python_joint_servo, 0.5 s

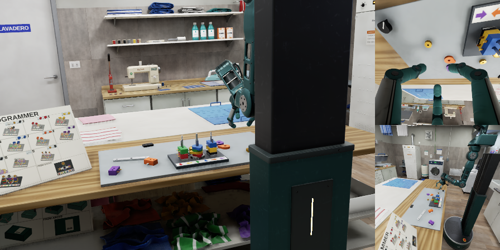R joints 1 0 116 -40 -112 -60, 426 -88 152, 44 -12 -89, 58 79 18, 54, tips 0 -35 152, 30 17 152, -30 18 153. Torso joints 834. Base. Camera -816 482 473, 94 -26 -23, -28 -96 -5
arm.servo_j([0.015, -0.001, 2.023, -0.704, -1.953, -1.047])
arm.gripper.move(0.054)
arm.move_thumb(0.000, -0.035, 0.152)
arm.move_index(0.030, 0.017, 0.152)
arm.move_middle(-0.030, 0.018, 0.153)
torso.move(0.834)
base.move(0.000, 0.000, 0.000)

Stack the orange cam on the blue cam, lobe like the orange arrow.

arm.servo_j([0.140, 0.032, 1.893, -0.126, -1.954, -0.082])
arm.move_thumb(0.000, -0.035, 0.153)
arm.move_index(0.031, 0.017, 0.152)
arm.move_middle(-0.031, 0.018, 0.153)
